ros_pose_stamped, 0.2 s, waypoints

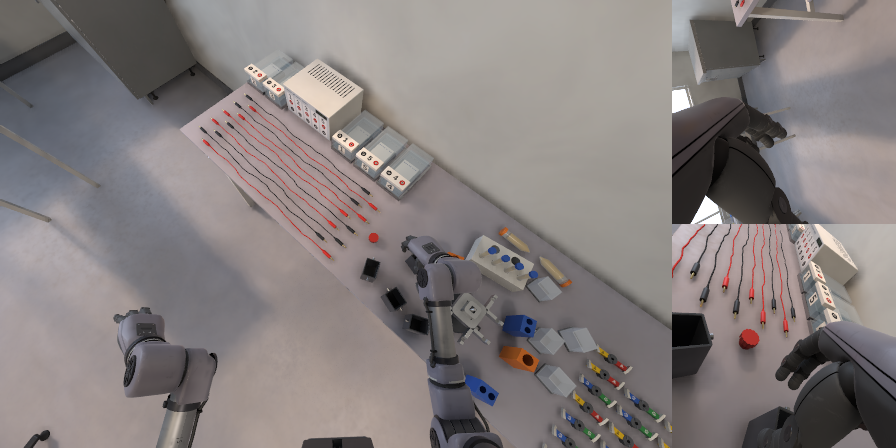R 406 -244 116, 0 -2 -100, 94 33 -1, 49, tips 15 14 124, 23 79 125, 5 79 125, -11 40 66, -27 38 59. L 189 449 262, -34 69 -63, -94 -21 27, 96, tips 15 12 123, 26 -105 124, 5 -106 125, -16 -106 122, -40 -102 103. Base. Camera 216 -2 916, 36 -1 -93, -3 -100 0
right_pose: {position: {x: 0.4056, y: -0.2444, z: 0.1156}, orientation: {x: 0.579, y: 0.816, z: -0.010, w: 0.006}}
right_gripper: {position: 0.0495}
right_thumb: {thumb_x: 0.0148, thumb_y: 0.0143, thumb_z: 0.1239}
right_index: {index_x: 0.0234, index_y: 0.0787, index_z: 0.1252}
right_middle: {middle_x: 0.0050, middle_y: 0.0789, middle_z: 0.1255}
right_ring: {ring_x: -0.0113, ring_y: 0.0402, ring_z: 0.0658}
right_little: {little_x: -0.0271, little_y: 0.0377, little_z: 0.0594}
left_pose: {position: {x: 0.1886, y: 0.4487, z: 0.2617}, orientation: {x: -0.669, y: 0.608, z: 0.398, w: 0.157}}
left_gripper: {position: 0.0960}
left_thumb: {thumb_x: 0.0150, thumb_y: 0.0120, thumb_z: 0.1231}
left_index: {index_x: 0.0259, index_y: -0.1055, index_z: 0.1244}
left_middle: {middle_x: 0.0050, middle_y: -0.1062, middle_z: 0.1253}
left_ring: {ring_x: -0.0161, ring_y: -0.1064, ring_z: 0.1217}
left_little: {little_x: -0.0397, little_y: -0.1020, little_z: 0.1032}
base: {forward: 0.0000, left: 0.0000, turn_left: 0.000}

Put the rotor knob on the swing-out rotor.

right_pose: {position: {x: 0.4542, y: -0.1962, z: 0.1060}, orientation: {x: 0.431, y: 0.902, z: -0.003, w: 0.000}}
right_gripper: {position: 0.0493}
right_thumb: {thumb_x: 0.0146, thumb_y: 0.0142, thumb_z: 0.1240}
right_index: {index_x: 0.0238, index_y: 0.0800, index_z: 0.1252}
right_middle: {middle_x: 0.0050, middle_y: 0.0790, middle_z: 0.1253}
right_ring: {ring_x: -0.0115, ring_y: 0.0401, ring_z: 0.0654}
right_little: {little_x: -0.0275, little_y: 0.0382, little_z: 0.0593}
left_pose: {position: {x: 0.1889, y: 0.4486, z: 0.2619}, orientation: {x: -0.670, y: 0.608, z: 0.396, w: 0.155}}
base: {forward: -0.0005, left: -0.0002, turn_left: 0.000}
